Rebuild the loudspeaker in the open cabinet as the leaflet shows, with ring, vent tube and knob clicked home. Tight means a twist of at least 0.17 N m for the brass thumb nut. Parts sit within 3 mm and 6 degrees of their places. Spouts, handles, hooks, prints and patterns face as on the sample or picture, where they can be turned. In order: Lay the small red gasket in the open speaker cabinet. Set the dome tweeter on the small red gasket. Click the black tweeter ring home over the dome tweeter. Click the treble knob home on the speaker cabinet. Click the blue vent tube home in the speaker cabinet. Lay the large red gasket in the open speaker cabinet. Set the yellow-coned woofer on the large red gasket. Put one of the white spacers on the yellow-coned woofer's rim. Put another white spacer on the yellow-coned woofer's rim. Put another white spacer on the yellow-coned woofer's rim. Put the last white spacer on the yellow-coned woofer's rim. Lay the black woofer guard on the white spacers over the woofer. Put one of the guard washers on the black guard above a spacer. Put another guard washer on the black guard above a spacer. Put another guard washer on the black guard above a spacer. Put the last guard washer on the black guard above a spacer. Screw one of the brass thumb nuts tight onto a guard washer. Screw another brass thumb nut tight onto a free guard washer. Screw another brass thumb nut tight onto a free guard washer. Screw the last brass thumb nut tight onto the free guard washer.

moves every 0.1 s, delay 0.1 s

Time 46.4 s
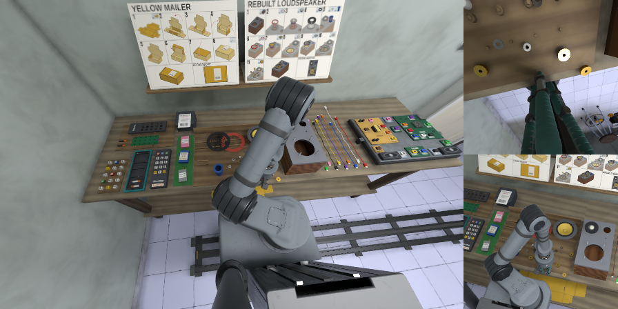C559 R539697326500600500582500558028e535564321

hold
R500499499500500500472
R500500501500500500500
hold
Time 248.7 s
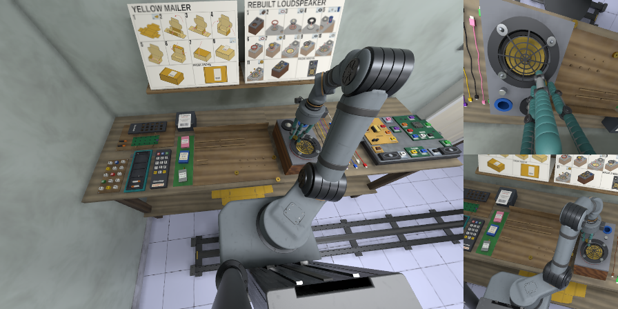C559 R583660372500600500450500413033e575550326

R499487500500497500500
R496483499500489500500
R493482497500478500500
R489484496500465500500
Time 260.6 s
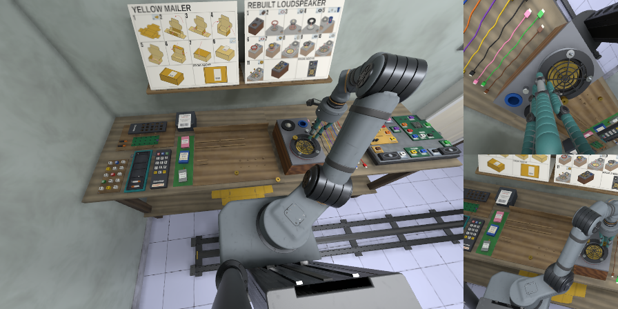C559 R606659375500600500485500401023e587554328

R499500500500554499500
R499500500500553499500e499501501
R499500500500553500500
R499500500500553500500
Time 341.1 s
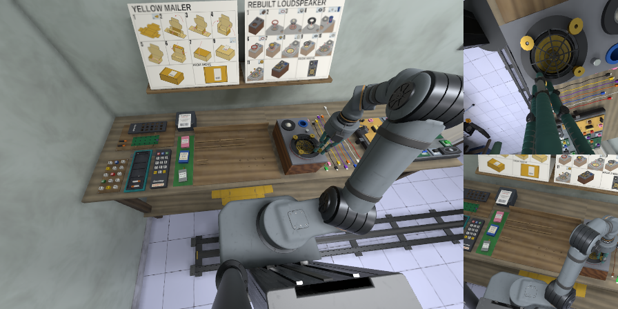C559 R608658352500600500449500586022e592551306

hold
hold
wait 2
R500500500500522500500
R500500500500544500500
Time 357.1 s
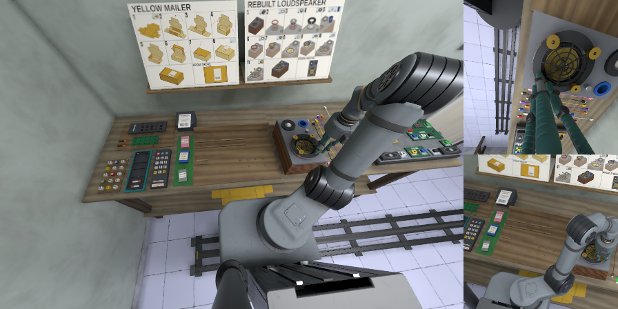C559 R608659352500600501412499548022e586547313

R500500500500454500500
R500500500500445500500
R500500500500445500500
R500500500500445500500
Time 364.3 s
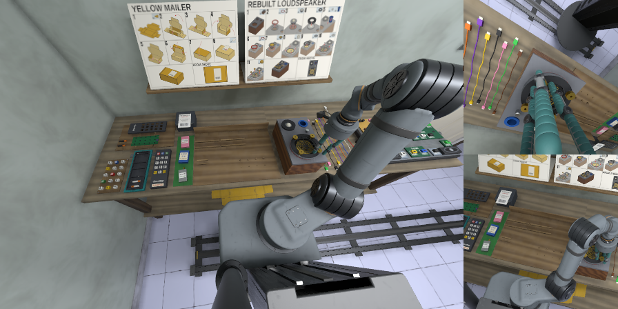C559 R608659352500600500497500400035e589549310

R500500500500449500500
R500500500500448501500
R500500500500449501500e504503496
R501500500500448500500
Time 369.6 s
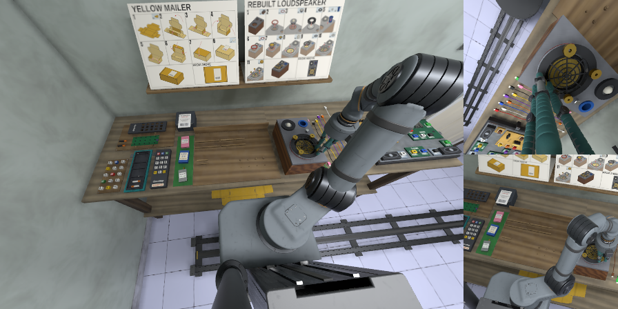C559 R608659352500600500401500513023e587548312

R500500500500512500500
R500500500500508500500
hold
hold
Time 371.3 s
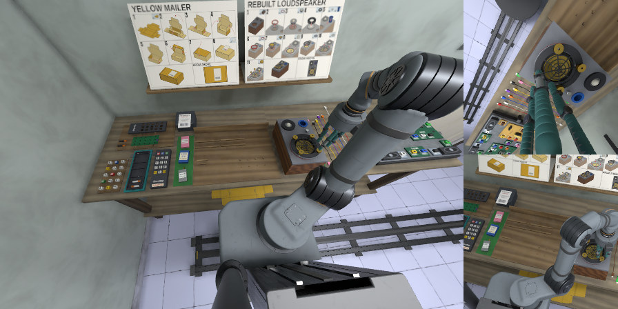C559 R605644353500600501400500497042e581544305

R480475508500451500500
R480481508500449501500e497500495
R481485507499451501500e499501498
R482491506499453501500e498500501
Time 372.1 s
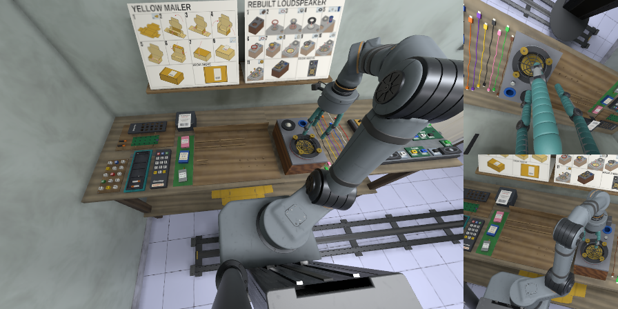C559 R590632359501600500475500403070e577544303

R497510501500492500500
hold
R499501500
hold
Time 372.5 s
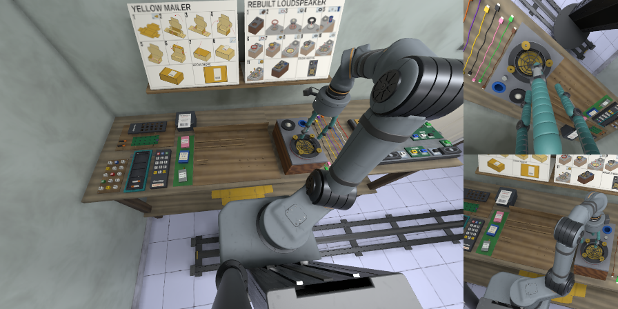C559 R588636359500600500492500400070e577544304

hold
hold
hold
hold
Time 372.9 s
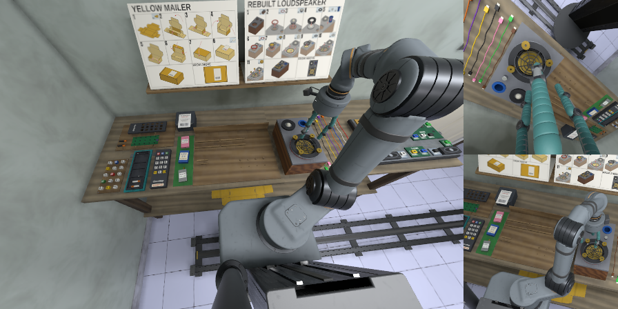C559 R588636359500600500491500400070e577544304

hold
hold
hold
hold
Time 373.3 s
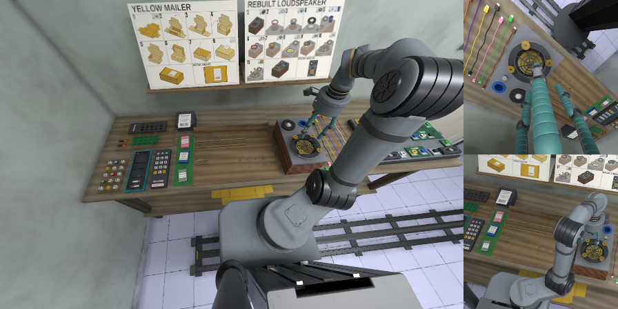C559 R588636359500600500491500400070e577544304

done
